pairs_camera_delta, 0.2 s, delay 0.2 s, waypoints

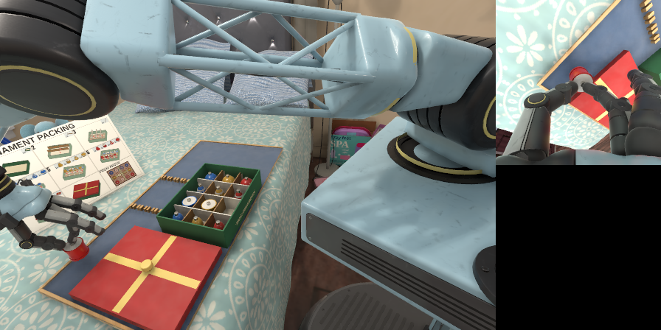R -471 192 655, 31 75 58, 87 -47 15, 7, tips 0 -12 176, 30 95 176, 0 18 178, -30 95 176. Base. Camera 570, -12 -84 -54

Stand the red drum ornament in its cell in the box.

position x=+44 y=-55 z=-16 rotation rx=+0.0 ry=+0.1 rz=-0.1 grip=-7 thumb thumb_x=+0 thumb_y=+13 thumb_z=-6 index index_x=+0 index_y=+0 index_z=+0 middle middle_x=+0 middle_y=-22 middle_z=-10 ring ring_x=+0 ring_y=+0 ring_z=+0 | base forward=+1 left=+0 turn_left=+0.0
